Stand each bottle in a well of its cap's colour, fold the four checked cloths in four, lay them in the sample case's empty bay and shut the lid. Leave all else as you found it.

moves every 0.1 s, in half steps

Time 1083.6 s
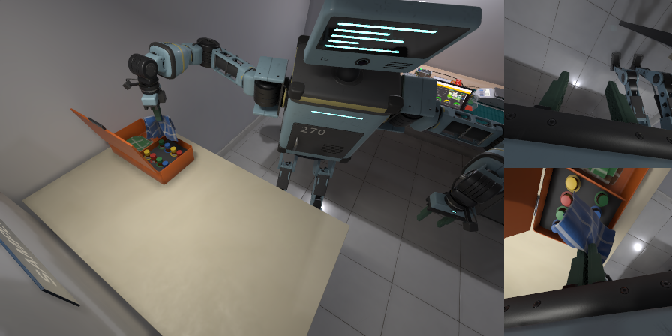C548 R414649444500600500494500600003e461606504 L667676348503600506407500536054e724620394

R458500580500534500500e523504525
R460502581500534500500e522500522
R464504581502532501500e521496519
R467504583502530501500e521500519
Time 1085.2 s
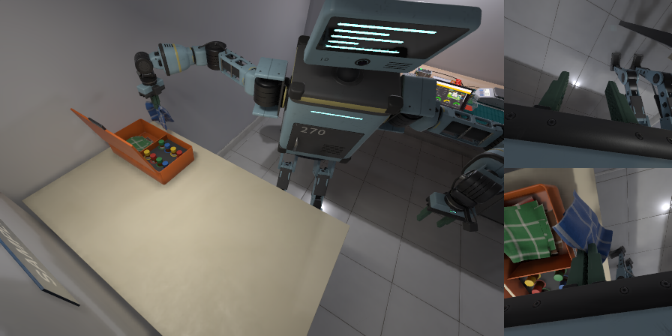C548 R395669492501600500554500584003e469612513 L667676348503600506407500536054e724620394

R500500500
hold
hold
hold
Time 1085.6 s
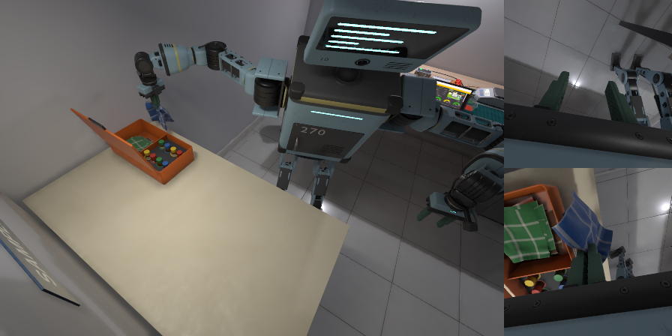C548 R395669492501600500554500584003e469612513 L667676348503600506407500536054e724620394

hold
hold
hold
hold
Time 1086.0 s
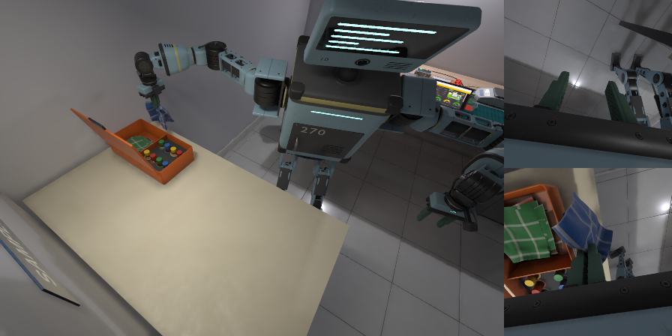C548 R395669491501600500554500584003e469612513 L667676348503600506407500536054e724620394

hold
R497502494502500501500
R492506486503500499500
R485510477504502498500
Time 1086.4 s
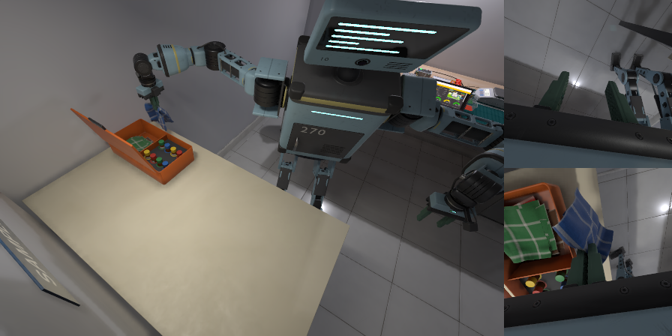C548 R394670490501600501554499584003e468612512 L667676348503600506407500536054e724620394

R481512473505502499500e470508476
R481512470506500497500
R479512469506500497500
R480514467506500497500
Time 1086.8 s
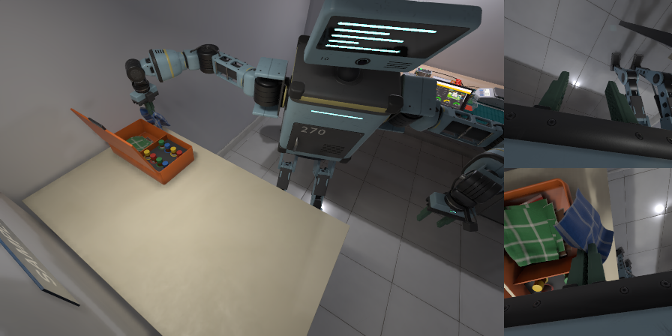C548 R390673483504600505554493584003e462613505 L667676348503600506407500536054e724620394

R480514467505500499500
R479514469505502499500
R479516469505502499500
R478516466504500498500
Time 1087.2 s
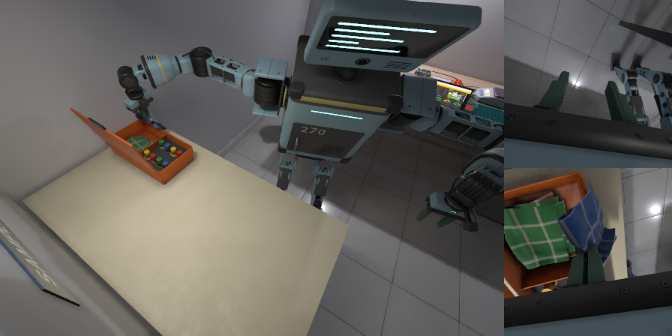C548 R385676476505599509555489583003e455613498 L667676348503600506407500536054e724620394

R478516466503500499500
R479516469503500499500
R479516469503500499500
R477516468503500499500
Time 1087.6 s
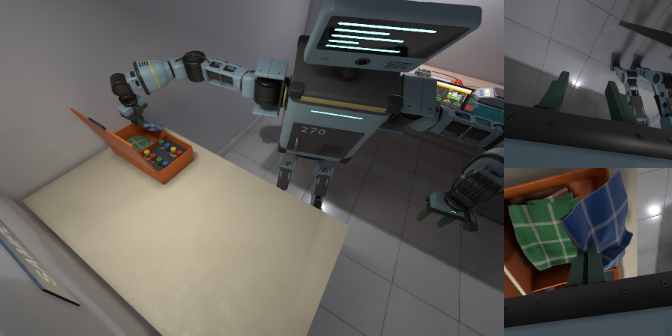C548 R380680469506599511555487583003e450614489 L667676348503600506407500536054e724620394

R477516468
R480516467
R480518467
R479518469499500502500
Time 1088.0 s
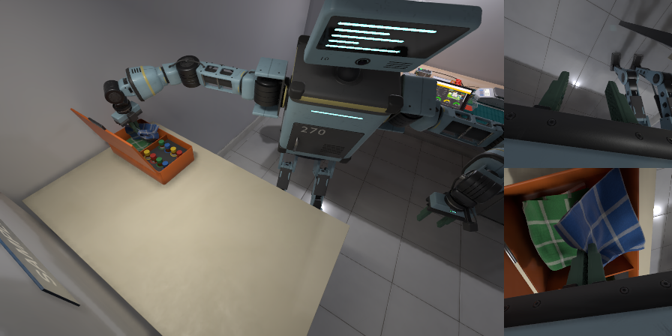C548 R376683462506599511554487583003e445616480 L667676348503600506407500536054e724620394

R479520469496500502500
R480522472495500504500
R483526474495500504500
R488526481494500503500
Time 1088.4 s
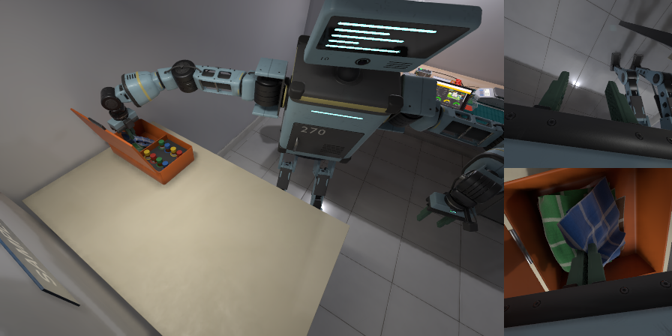C548 R372689455504600508555491583003e442617472 L667676348503600506407500536054e724620394

R491524488494500503500
R493518491
R497514494497500501500
hold
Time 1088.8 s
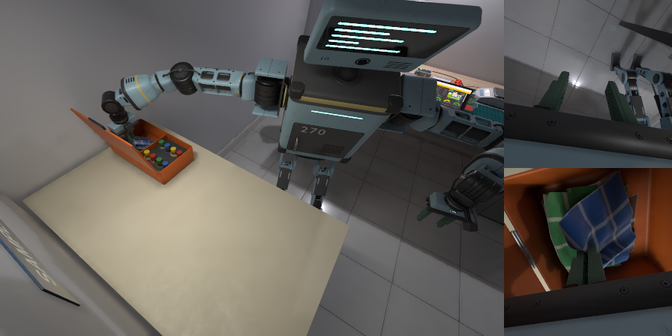C548 R371692454503600505555494584003e442618469 L667676348503600506407500536054e724620394

R499502502499500502500
hold
hold
R500500500500502500523
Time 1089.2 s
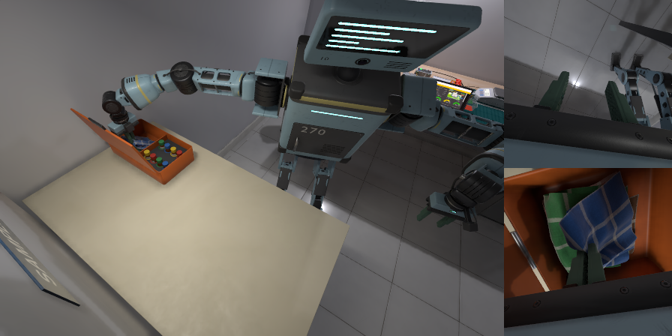C548 R371692454502600504555495584007e442618469 L667676348503600506407500536054e724620394

hold
hold
hold
hold
R495500492495500504500
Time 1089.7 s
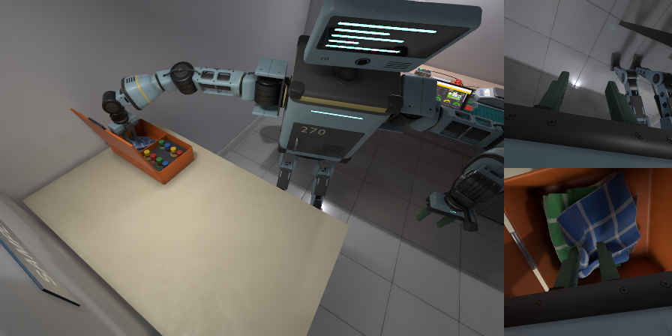C548 R371692454502600504555495583026e442618469 L667676348503600506407500536054e724620394

R490500485489500507500
R488500481481498512500
R487494479477498515500
R494476487482500510500
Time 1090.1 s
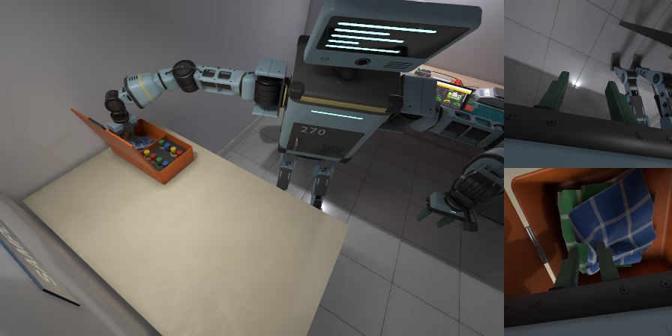C548 R368692450494600492554510583026e443618475 L667676348503600506407500536054e724620394

R499456495491500504503
R502444501e508494521
R507444500503496499500e508494518
R519448499505494499500e511494525
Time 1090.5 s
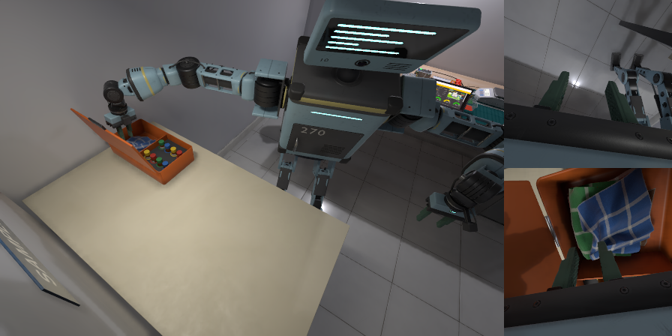C548 R369681450492599489553513584029e445617480 L667677348503600506407500536054e724620394

R530452497504492498503
R538458495505492496500
R543460490505492496500
R546464490505492496500
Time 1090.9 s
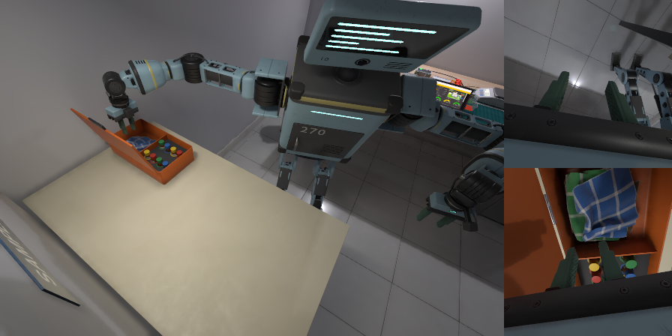C548 R376671449495600492548509587032e448614487 L667676348503600506407500536054e724620394

R546466490505490496500
R545466487504488498500
R544468484504486498503
R547470483504484498500
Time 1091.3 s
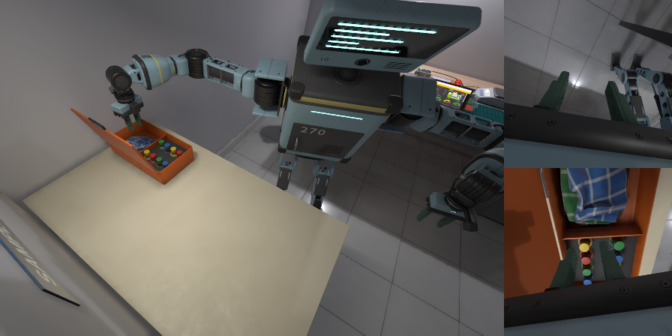C548 R386663446497600495540505591035e451612492 L667676348503600506407500536054e724620394

R548470482504484498500
R547472483504484498500
R545476482504484498500e507500511
R540482484504488498500e505504508
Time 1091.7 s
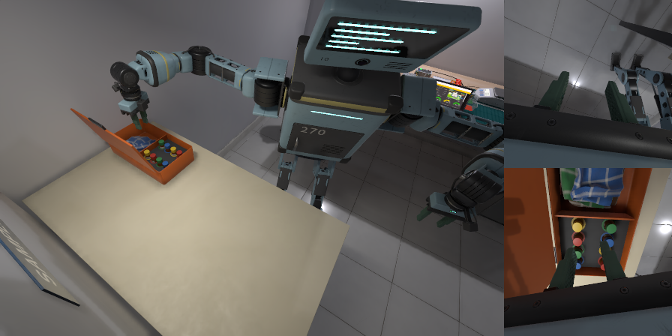C548 R397657442498600498529502596035e454611495 L667676348503600506407500536054e724620394

R531486486504490498500
R523490488504492498500
R518492492
R510496494500498500500
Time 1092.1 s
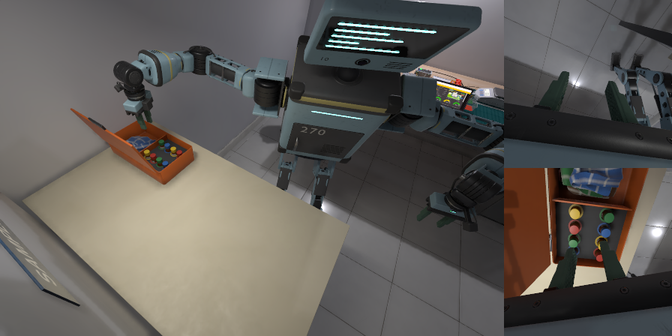C548 R402655440499600501524500597035e454611496 L667676348503600506407500536054e724620394

hold
hold
hold
R494502503500492500503
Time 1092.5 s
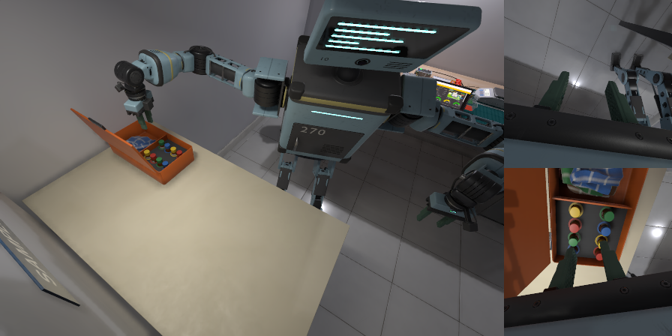C548 R402655440499600500522500597035e454611496 L667676348503600506407500536054e724620394

R486504508500486500504
R479508513499478502500
R474512517498472503503
R470514519500468504500
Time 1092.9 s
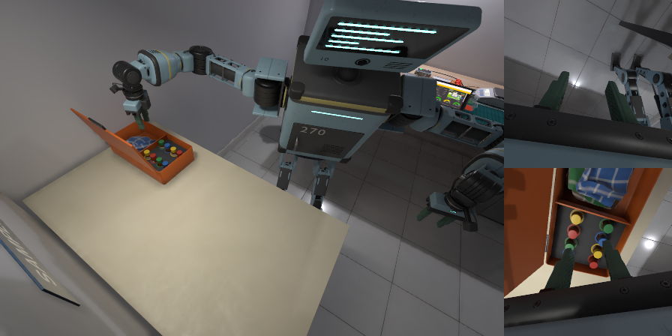C548 R398657443497600499505501600042e454611496 L667676348503600506407500536054e724620394

R470516519500466504500
R469516517501466503500
R469518517500466504505
R472522516500466504500e498510499
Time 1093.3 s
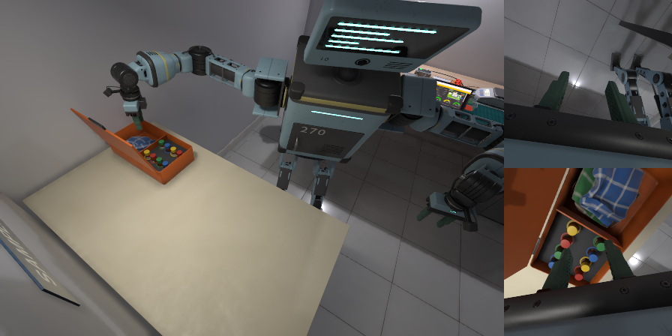C548 R391661446494600498479500598047e454611496 L667676348503600506407500536054e724620394

R472522516500466504503e500512500
R473522514500464504500e496508495
R473524514500466504500
R471526513498466503500
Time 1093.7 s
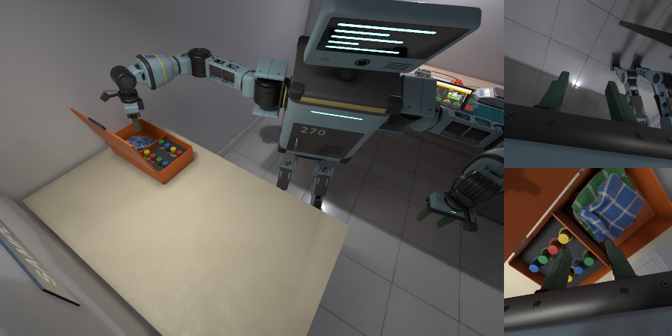C548 R385666450492600496454500589050e453613495 L667676348503600506407500536054e724620394

R471526513499466502500
R471528513499466502500
R472532512496466502500
R473536510496464502500
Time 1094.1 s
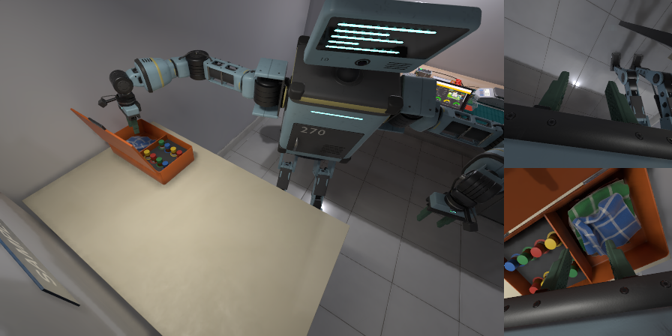C548 R379673452492599492433500574050e452614493 L667676348503600506407500536054e724620394

R474538508498464503500
R477540503498466503500
R482544499499470502500
R488544497499482502500
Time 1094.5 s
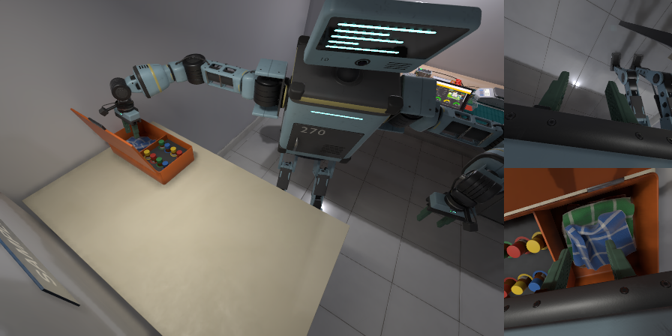C548 R374682453492599489417500556050e449617489 L667676348503600506407500536054e724620394

R493540496500492500500
R497532498500498500500
R498524496
R498514499
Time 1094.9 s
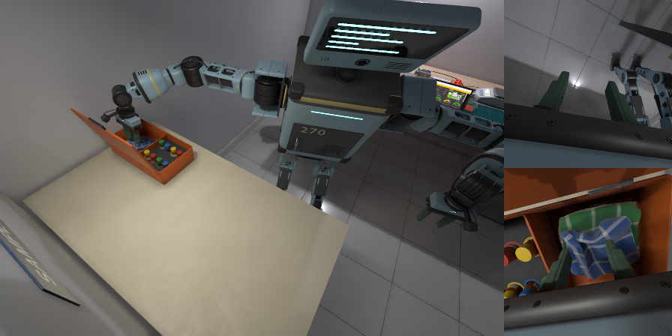C548 R373688452492599489416499555050e448619486 L667676348503600506407500536054e724620394

R500504500
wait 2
R500500500
R498504496
R497506494
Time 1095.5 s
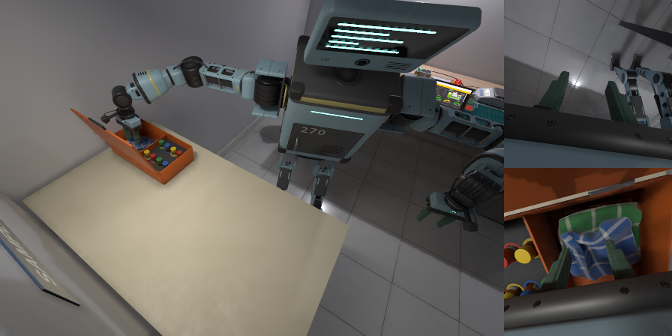C548 R373689451492599489416500555050e448619485 L667676348503600506407500536054e724620394

R495508492
R495508492
R495508492
R497508494
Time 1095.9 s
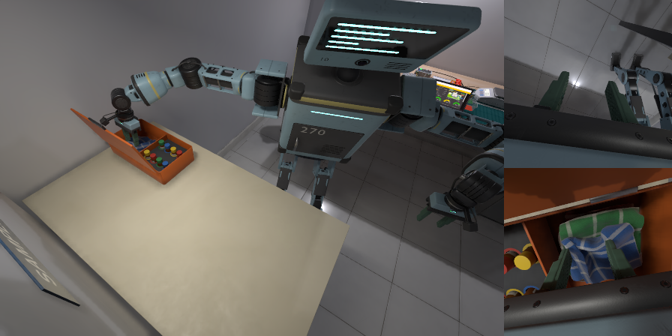C548 R372691450492599489416499555050e447619483 L667676348503600506407500536054e724620394

R497510494
R497510494
R497508494
R498508496
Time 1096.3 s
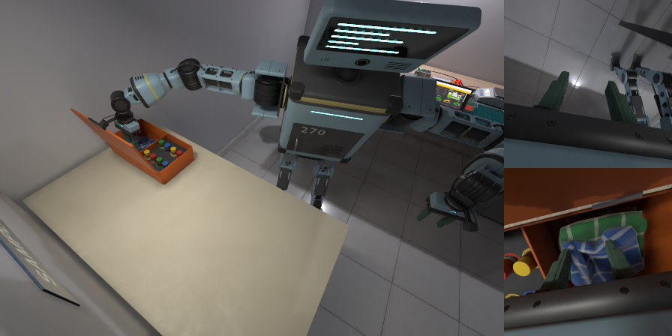C548 R371693448492599489416500555050e446619481 L667676348503600506407500536054e724620394

R498510496
R498510496
R498510496
R498510496
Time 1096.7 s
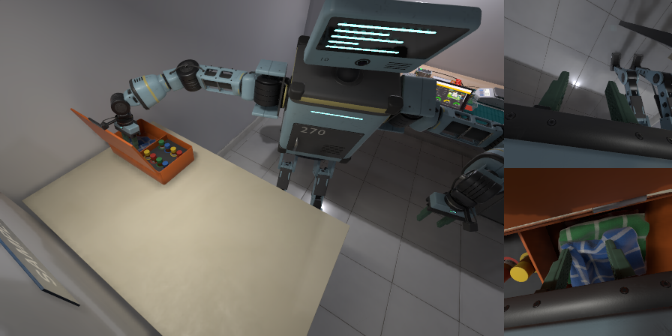C548 R371695448492599489416499555050e445620480 L667676348503600506407500536054e724620394

R498512496
R498510496
R498510499
R499512497
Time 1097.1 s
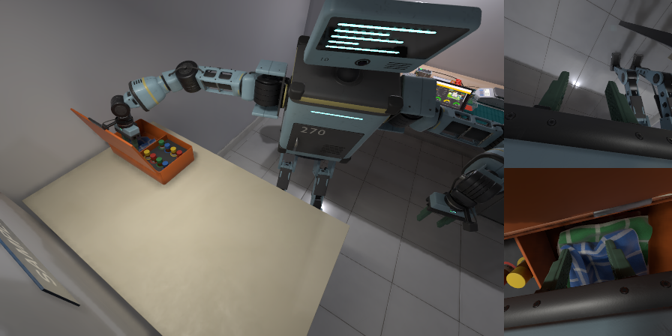C548 R370697447492599489417500555050e445620478 L667676348503600506407500536054e724620394

R499512497
R498510499
R500512500
R500512500
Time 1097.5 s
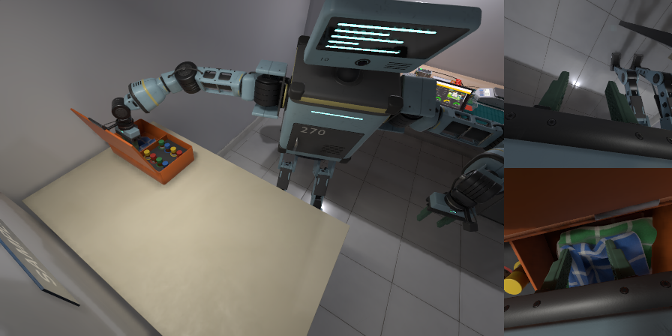C548 R370699447492599489417499555050e444621476 L667676348503600506407500536054e724620394

R500512500
R498510499
R498510499
hold
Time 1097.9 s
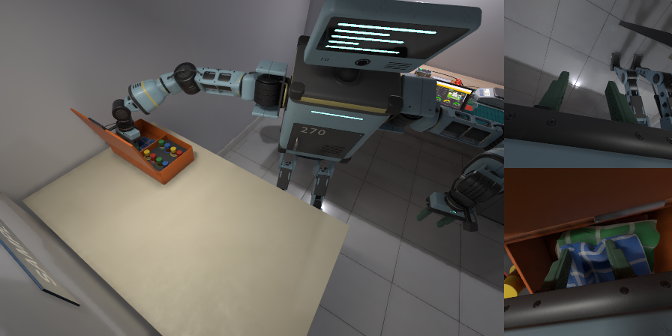C548 R370702447492599489417499555050e444621475 L667676348503600506407500536054e724620394

hold
hold
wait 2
R502486501
R502466501e507500520
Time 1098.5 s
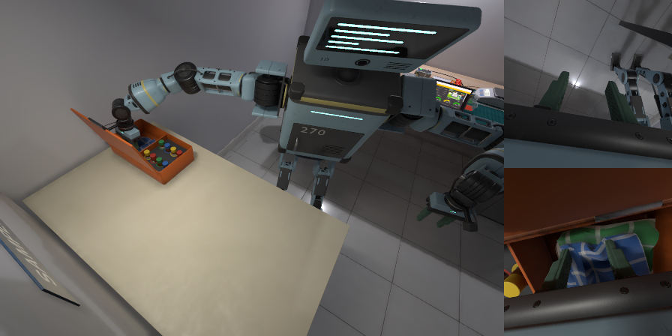C548 R370699447492599489416499555050e444621476 L667676348503600506407500536054e724620394

R501446503e508500526
R501430503e509490524 Le500500500
R501418503e510482522
R504416505500502500500e509486524
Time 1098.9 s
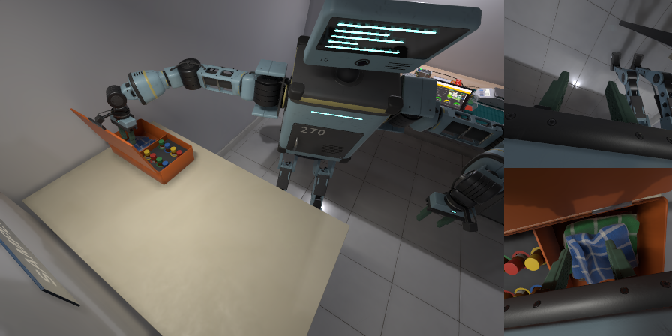C548 R370684447492599489417499555050e446619481 L667677348503600507407500536054e724620394

R507420504500512500500
R511428502499522502500
R519436499499530502500
R526438499498532503500
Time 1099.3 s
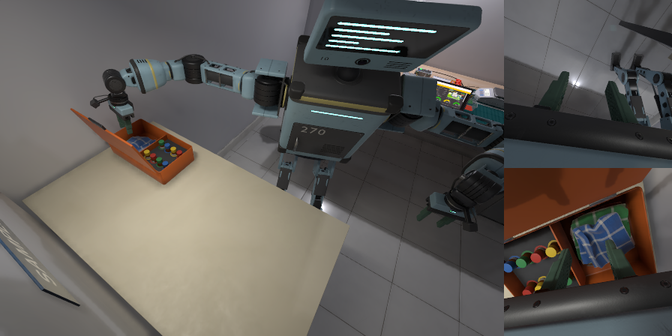C548 R374668448489599489428499569050e449616487 L667676348503600506407500536054e724620394

R532440498498534503500
R532444493497534501500
R528446488497534501500
R524448486498534503496e507500511
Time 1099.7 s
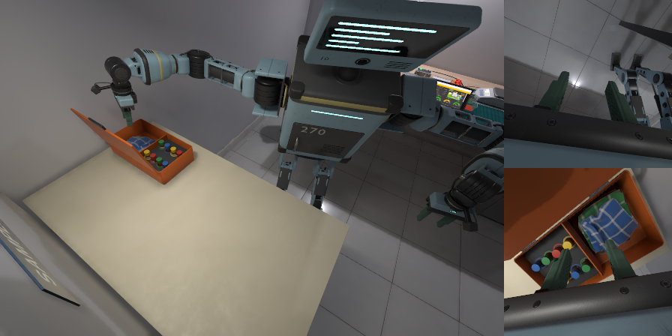C548 R380655446484598491447499585050e452614493 L667676348503600506407500536054e724620394

R523448485499532506500e507496511
R520446482498532508497e502492504
R518446478498532508500
R517448475499532509497
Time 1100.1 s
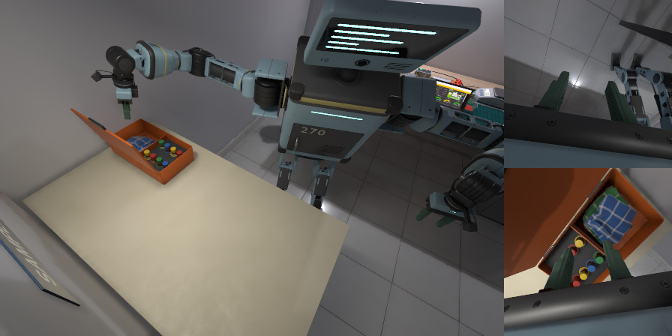C548 R384644442477597494469498595041e453613494 L667676348503600506407500536054e724620394

R515448474498532511500
R516452472498534508500
R513454473498534508500
R511458474498532508495
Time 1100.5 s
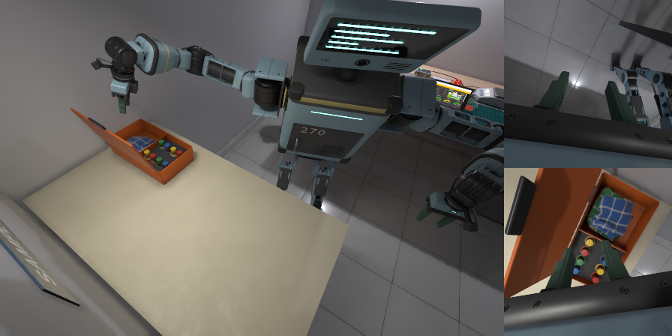C548 R388633437470595500494498600036e451610492 L667676348503600506407500536054e724620394

R509466473498532508500e489480480
R505472473499532509500e492470482
R501478470498532511500e492472479
R496484467498532511497e488482472
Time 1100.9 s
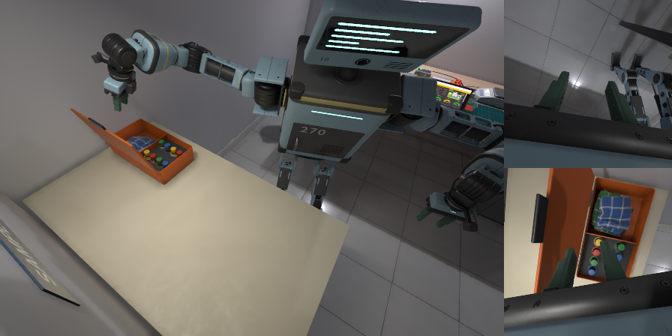C548 R389627431464593507519500598033e449605487 L667676348503600506407500536054e724620394

R488486461497532512500e482486459
R481488454499530513500e480492451
R478490447500530512500e474506434
R474490445498530511500
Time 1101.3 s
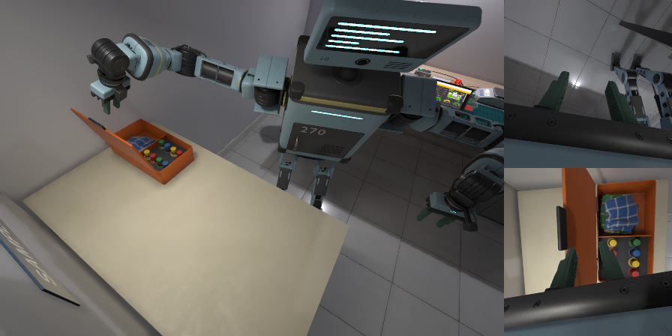C548 R385625420460590515541504591033e444604476 L667676348503600506407500536054e724620394

R475494448498526511500
R477496456499520509497
R482498468500514507500
R487498479499510506500
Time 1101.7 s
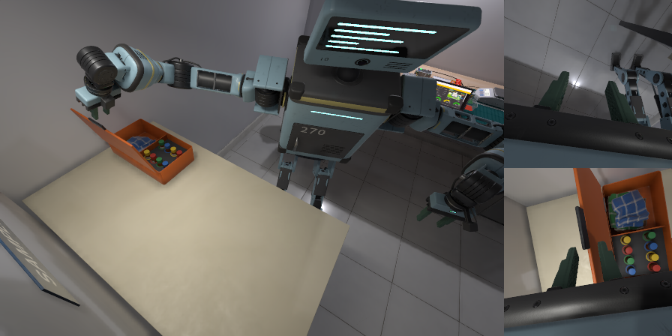C548 R380624412457588520553507584030e440610460 L667676348503600506407500536054e724620394

R494498490
hold
R500500500500500500500
hold
hold
